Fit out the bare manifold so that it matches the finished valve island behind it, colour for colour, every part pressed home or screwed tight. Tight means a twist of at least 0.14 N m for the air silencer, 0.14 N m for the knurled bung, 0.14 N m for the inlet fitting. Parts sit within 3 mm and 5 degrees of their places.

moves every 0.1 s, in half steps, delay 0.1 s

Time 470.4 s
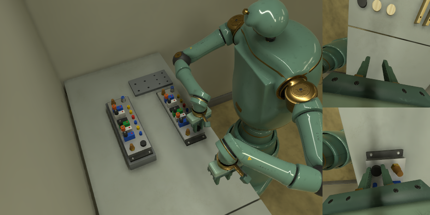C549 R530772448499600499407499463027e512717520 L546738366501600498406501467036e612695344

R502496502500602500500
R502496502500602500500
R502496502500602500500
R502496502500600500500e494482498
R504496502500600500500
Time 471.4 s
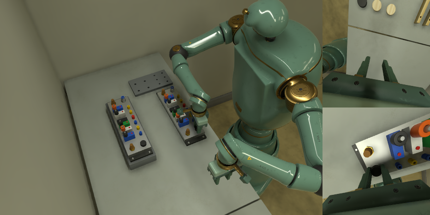C549 R529772450499600501489499599027e509708519 L546738366501600498406501467036e612695344

R504496502500566500500
R504496500500546500500
R504496500500524500500
hold
R504496500500502500500
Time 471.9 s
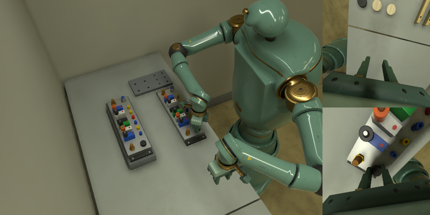C549 R529772451500600501532499595027e508705518 L546738366501600498406501467036e612695344

hold
hold
R504496500500498500514
R504494500500498500509
hold
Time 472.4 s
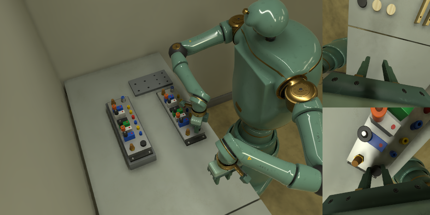C549 R529772451500600501533499594034e508705518 L546738366501600498406501467036e612695344

hold
hold
hold
hold
R502498502500484500500
R500498502500464500500
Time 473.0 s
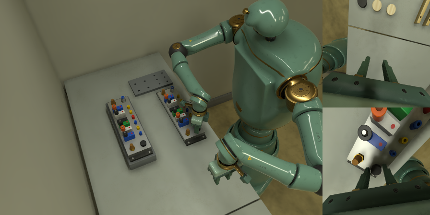C549 R529771451500600501531499595036e508705518 L547738366501600498406501467036e612695344

R500500500500442500500e502516504
R500500500500426500500
R502500500500412500500
R502498500500404500500e506522504
R502500502500400500500
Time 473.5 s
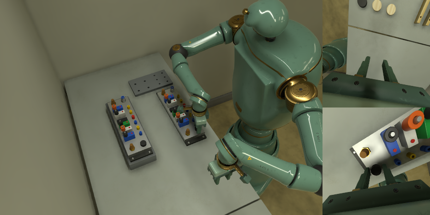C549 R529771450499600501478499598036e509708519 L546738366501600498406501467036e612695344

R500500500500398500500
R500500500500398502500
R500498500500398502500e508522500
R502498500500398500500
R502498500500398500500
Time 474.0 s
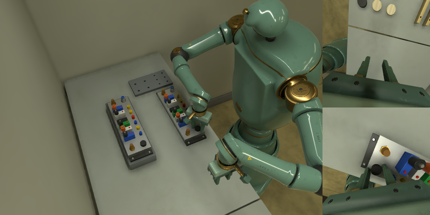C549 R529771449498600500409499542036e510714520 L546738366501600498406501467036e612695344

R502500500500398502500
R502500502500398502500e510524500
R502500502500398500500
R502500502500398500500
R500500500500398502500
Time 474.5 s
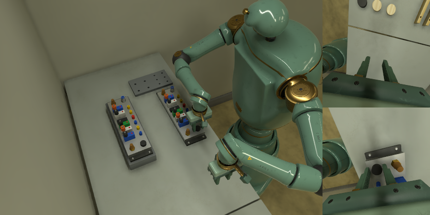C549 R530771449500600498417499444036e513720521 L546738366501600498406501467036e612695344

R502498498500398502500e510522496
R502498500500398500500
R500500500500400500500
R500500500500398502500e512520498
R502498500500398502500
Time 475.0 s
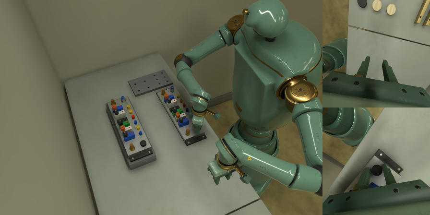C549 R531771449501600498494498400036e516725520 L546738366501600498406501467036e612695344

R502498502500400500500e514522499
R500500502500400500500
R500500500500398500500
R502500500500398500500e516522497
R500500500500398502500
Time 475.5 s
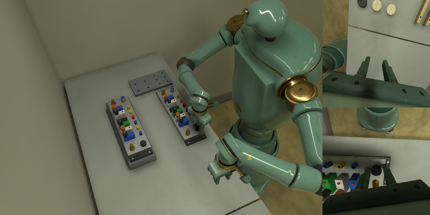C549 R531771450501600500576499435036e519730520 L546738366501600498406501467036e612695344

R500500500500400502500
R500498500500408500500e514518497
R500500500500416500500
R500500500500434500500e502502500
R500498500500454500500
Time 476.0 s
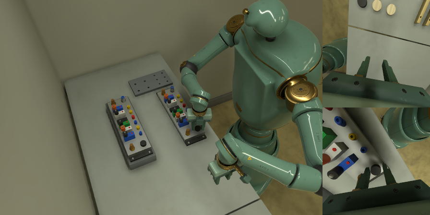C549 R531771451501600501600499506036e522735519 L546738366501600498406501467036e612695344

R500498502500476500500
R502500502500490500500
hold
hold
R500500500500502500464
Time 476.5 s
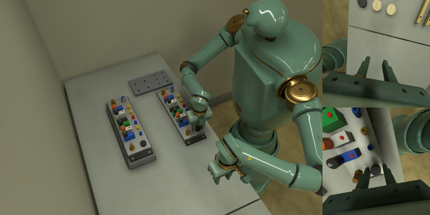C549 R530771451501600501596499529036e522734519 L546738366501600498406501467036e612695344

R498502500
hold
hold
hold
hold
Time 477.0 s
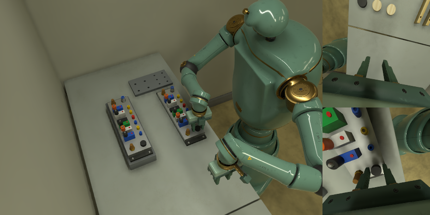C549 R530771451501600501596499528029e522734519 L546738366501600498406501467036e612695344

hold
hold
R502498500500516500500
R502498500500534500500
R502498500500556500500
R502498500500574500500
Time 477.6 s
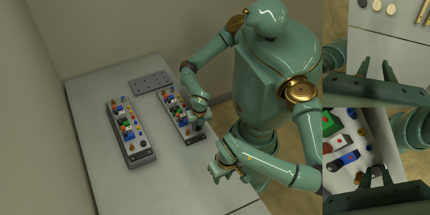C549 R530771451501600501599499512027e521732520 L546738366501600498406501467036e612695344

R502498500500588500500
R502498500500596500500e486482501
R502498500500602500500
R500500500500602500500
R500498500500602500500e490480502
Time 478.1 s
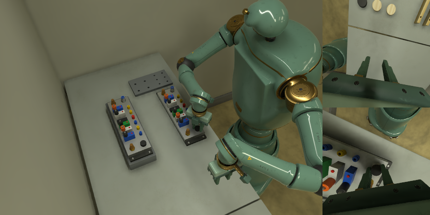C549 R531771450501600500575499434027e517727520 L546738366501600498406501467036e612695344

R500498500500602500500
R500498500500602500500
R500498500500602500500e488482500
R500498500500600500500
R500498500500602500500
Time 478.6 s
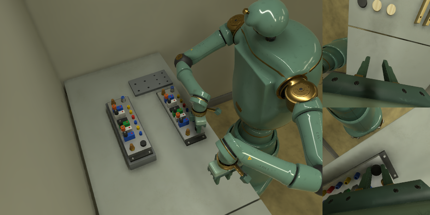C549 R531771449501600499502499400027e515723520 L547738366501600498406501467036e612695344

R500498500500602500500
R500498500500602500500e494484500
R500498502500602500500
R500498502500602500500
R500498502500604500500
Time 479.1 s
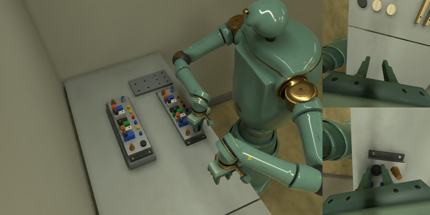C549 R530771449499600499416499445027e512717520 L546738366501600498406501467036e612695344

R500498502500604500500e492482500
R500500502500602500500
R502500502500600500500
R502500502500602500500
R502500502500602500500e496484498
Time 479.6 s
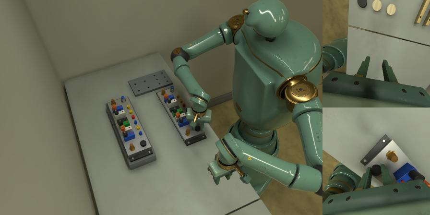C549 R529771449499600500406499534027e510711519 L546738366501600498406501467036e612695344

R502500502500602500500
R502500502500602500500
R502500502500602500500
R502498502500600500500e496482498
R502498502500594500500
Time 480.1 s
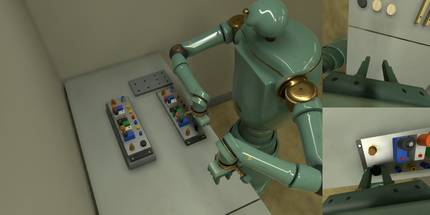C549 R529771450499600501471499596027e509706518 L546738366501600498406501467036e612695344

R502498502500584500500
R502500500500566500500
R502500500500548500500
R502500500500526500500
hold
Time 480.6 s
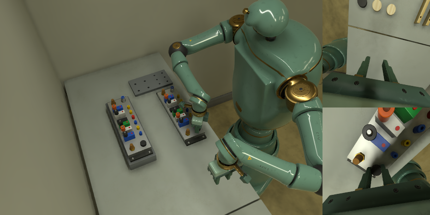C549 R529771450500600501531499595027e508703518 L546738366501600498406501467036e612695344

hold
R502500500500500500514
R502498500500500500509
hold
hold
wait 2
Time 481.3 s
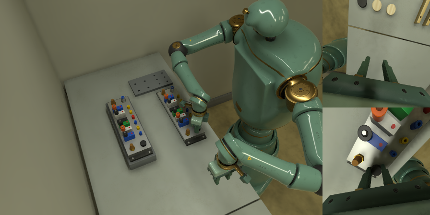C549 R529771450500600501532499595036e508703518 L546738366501600498406501467036e612695344

hold
hold
R500500500500482500500
R500500500500464500500
R500500500500444500500e502518504
R502498500500426500500
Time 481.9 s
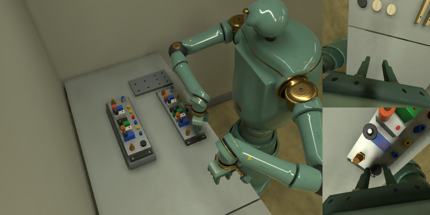C549 R529771450500600501516499599036e508705518 L546738366501600498406501467036e612695344

R502500502500412500500
R500500502500404500500
R500500500500398500500
R500498500500398500500e506524504
R502500500500398500500
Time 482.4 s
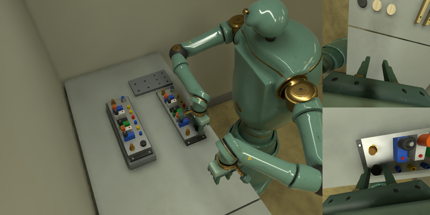C549 R529771450499600501445499583036e509708519 L546738366501600498406501467036e612695344

R500500502500400502500
R500498500500398502500
R500498500500398500500e508522502
R502500500500398500500
R500500502500398500500
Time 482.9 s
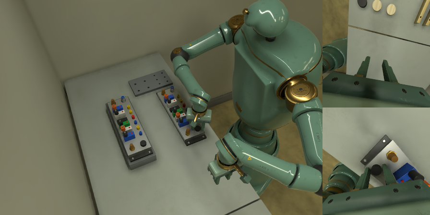C549 R529771449499600499400499497036e511715520 L546738366501600498406501467036e612695344

R500500502500398500500
R502500500500398500500e510522500
R502500500500398502500
R502498500500398502500
R500498502500398500500e508522500
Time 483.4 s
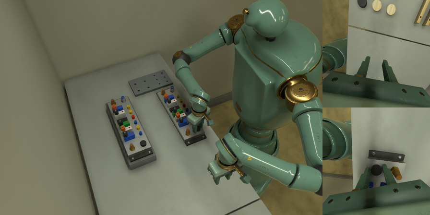C549 R530771449500600499435499424036e513719520 L546738366501600498406501467036e612695344

R500500502500400500500
R500500502500398500500
R502498500500398500500
R502498500500398500500e514522499
R500500500500398502500
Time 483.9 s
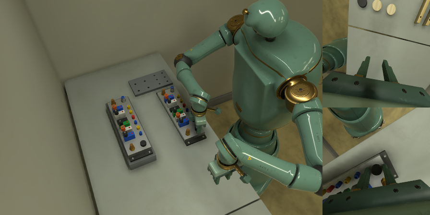C549 R531771450501600499530499405036e516725520 L547738366501600498406501467036e612695344

R500500500500398500500
R502500500500398500500
R500500500500400500500e514524501
R502500500500400500500
R502500500500406500500
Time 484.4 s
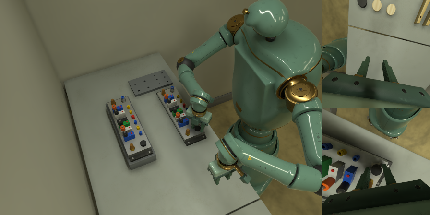C549 R530771450501600500591499458036e518729520 L546738366501600498406501467036e612695344

R500500500500416500500
R500498500498434500500
R500498500500452500500e512514500
R502500500500474500500
R502500500
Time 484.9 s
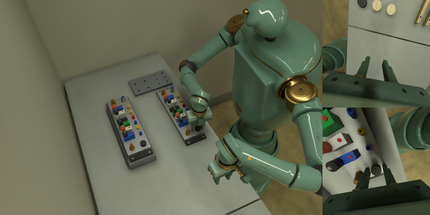C549 R530771451501600501596499527036e522734519 L546738366501600498406501467036e612695344

hold
hold
R500500502500500502464
hold
R500500502500500500500
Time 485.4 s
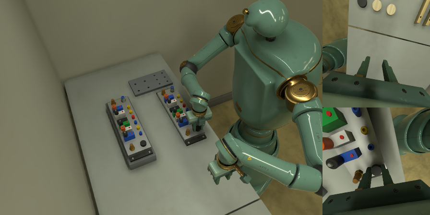C549 R530771451501600501596499528027e522734519 L546738366501600498406501467036e612695344

hold
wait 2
R500500502500516500500
R500500502500536500500
R500500502500558500500
R500500502500574500500
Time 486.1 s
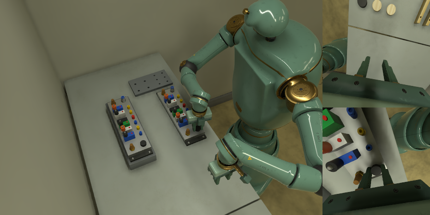C549 R530771450501600501599499512027e520732520 L547738366501600498406501467036e612695344

R500500502500590500500e488484503
R500500502500598500500
R500500502500602500500
R500500502500602500500e488482502
R500500502500604500500
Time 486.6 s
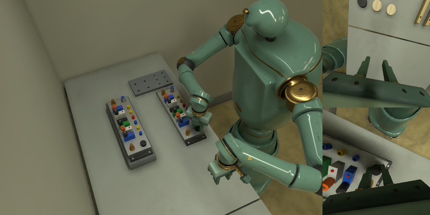C549 R531771450501600500576499435027e517727520 L547738366501600498406501467036e612695344

R500500502500604500500
R500500502500602500500e490482502
R500500502500604500500
R500500500500604500500
R500500500500602500500e490484500
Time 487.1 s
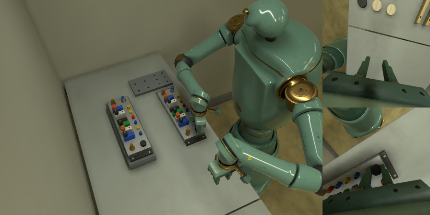C549 R530771449500600499493499400027e514722520 L547738366501600498406501467036e612695344

R500500500500602500500
R500500500500602500500
R500500502500602500500
R500500502500602500500e494484502
R500500502500602500500
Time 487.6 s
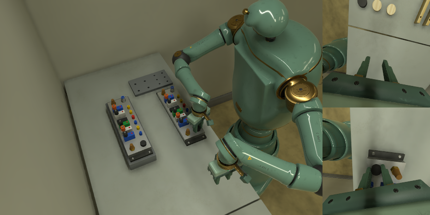C549 R530771449499600499416499446027e512717520 L547738366501600498406501467036e612695344

R500500502500602500500
R500500502500602500500
R500500502500602500500e494484500
R500500502500602500500
R500500502500602500500
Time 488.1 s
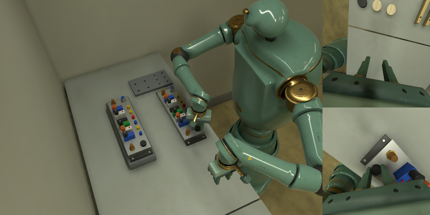C549 R529772449499600500406499534027e510712520 L547738366501600498406501467036e612695344

R500500502500602500500
R500500502500602500500e496484498
R500500502500600500500
R500500502500600500500
R500500502500594500500
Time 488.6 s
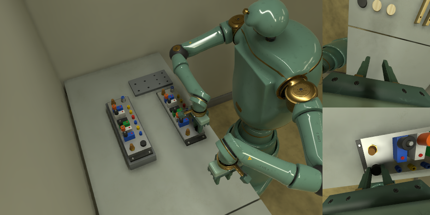C549 R529772450499600501471499596027e509707519 L547738366501600498406501467036e612695344

R500500502500584500500e496488498
R500500502500564500500
R500500502500546500500
R500500502500526500500
hold
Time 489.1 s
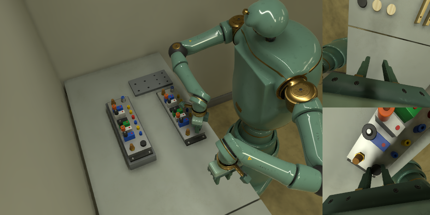C549 R529772450500600501530499595027e508704518 L547738366501600498406501467036e612695344

hold
R500500502500498500515
R500500502500498500509
hold
hold
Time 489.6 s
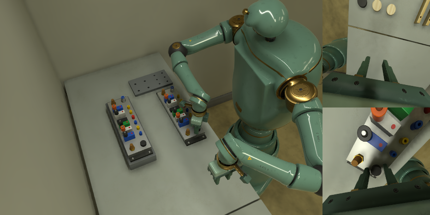C549 R529772451500600501532499595036e508704518 L546738366501600498406501467036e612695344

hold
hold
R500498500500484500500
R500498500500466500500
R500500500500444500500
R500500502500426502500
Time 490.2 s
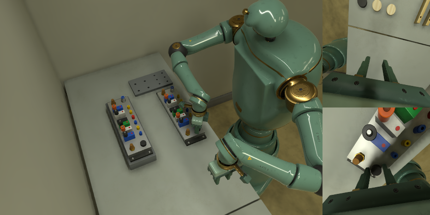C549 R529772450500600501516499599036e508705518 L546738366501600498406501467036e612695344

R500498500500412502500e506520504
R502498500500404500500
R502500500500400500500
R500502502500398500500
R500500502500398500500e506522504
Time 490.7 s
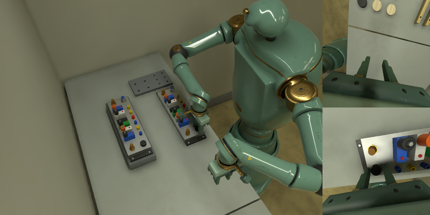C549 R529772450499600500445499584036e509709519 L547738366501600498406501467036e612695344

R502498502500398500500
R502498500500398502500
R500500500500398502500e506522500
R500500500500398500500
R502500500502398500500
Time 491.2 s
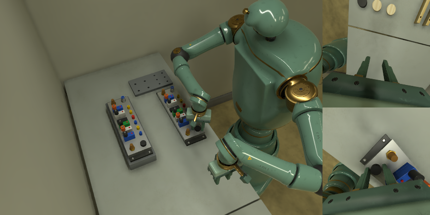C549 R529772449499600499400499497036e511716520 L547738366501600498406501467036e612695344

R500498500500398502500e510518500
R502500500500398502500
R500500502500400500500
R500500500500398500500e508522500
R500500500500398500500
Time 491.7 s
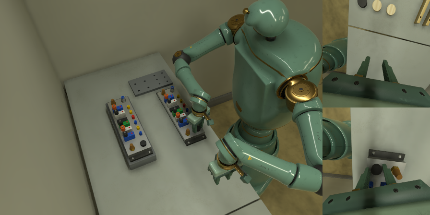C549 R530772449500600499442499418036e513720521 L547738366501600498406501467036e612695344

R502500500500398500500
R502498500500400502500e512520498
R502500500500398502500
R502500500500398500500
R500500502500398500500
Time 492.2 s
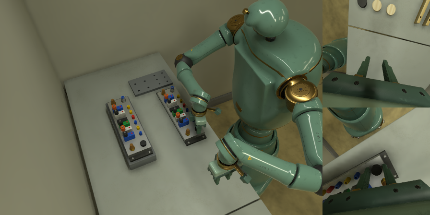C549 R531772450501600499530499405036e516725520 L547738366501600498406501467036e612695344

R500498502500398500500e512522500
R500498500500398500500
R502500500500398500500
R502500500500400500500
R500498500500408500500e516522499
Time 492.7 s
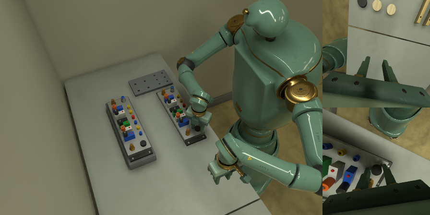C549 R530772451501600500594499467036e519730520 L546738366501600498406501467036e612695344

R500500500500418500500
R500500500500436500500
R502500500500452500500
R500500500500474500500
hold
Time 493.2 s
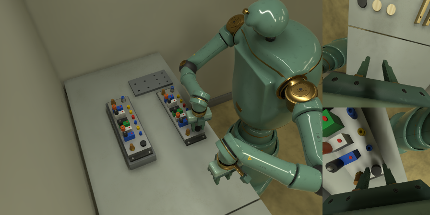C549 R530772451501600501596499527036e521733519 L546738366501600498406501467036e612695344

hold
hold
R502498502498500500464
hold
hold
hold
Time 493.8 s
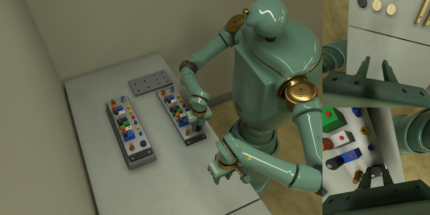C549 R530772451501600500596499528027e521734520 L546738366501600498406501467036e612695344

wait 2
R502500500500516500500
R502500500500536500500
R502500500500558500500
R500498500500574500500e490488500
R500498500500588500500
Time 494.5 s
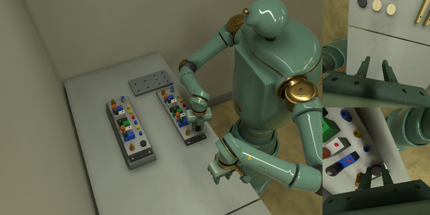C549 R530772451501600500600499505027e520732520 L546738366501600498406501467036e612695344

R500498500500596500500
R500498500500600500500e488480500
R500498500500602500500
R500498500500602500500
R500498500500602500500e488480500
